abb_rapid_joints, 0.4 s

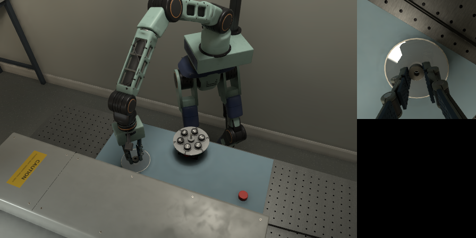R joints 58 56 16 69 -16 57 -48, 437 -472 28, 0 1 -100, 13 -99 -1, 24. Torso joints 382. Camera 1124 -484 941, -66 18 -73, 29 96 -2
MoveAbsJ [58.5,55.9,16.4,69.0,-15.8,57.4,-47.7], vmax, fine, tool0;
g_MoveTo 24.2;
Set_torso [382.4];

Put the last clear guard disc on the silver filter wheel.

MoveAbsJ [56.3,46.0,16.1,77.6,-13.2,58.2,-40.0], vmax, fine, tool0;
g_MoveTo 13.5;
